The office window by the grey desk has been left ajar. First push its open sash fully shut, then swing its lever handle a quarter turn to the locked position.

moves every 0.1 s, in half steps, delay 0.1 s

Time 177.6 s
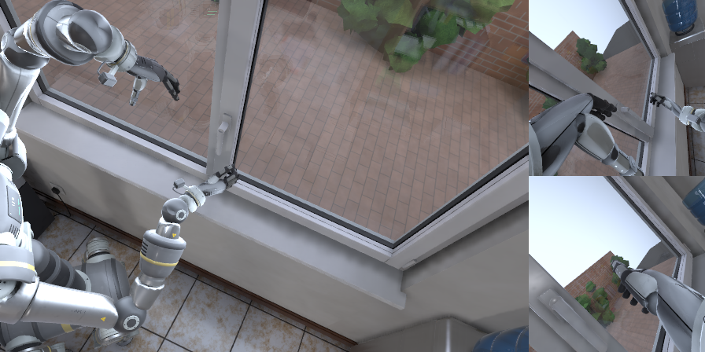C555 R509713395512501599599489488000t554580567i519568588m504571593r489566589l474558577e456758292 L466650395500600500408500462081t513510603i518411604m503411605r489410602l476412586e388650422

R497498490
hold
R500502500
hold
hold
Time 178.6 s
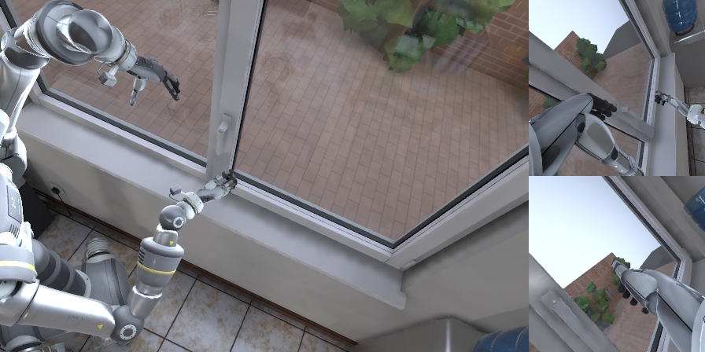C555 R508713393512502599598487488000t554580567i519568588m504571593r489566589l474558577e455758290 L466650395500600500408500462081t513510603i518411604m503411605r489410602l476412586e388650422

hold
hold
hold
hold
hold
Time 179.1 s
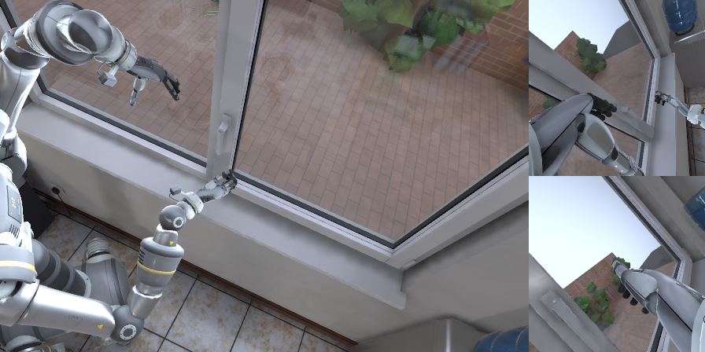C555 R508713393512502599598487488000t554580567i519568588m504571593r489566589l474558577e455758290 L466650395500600500408500462081t513510603i518411604m503411605r489410602l476412586e388650422

done
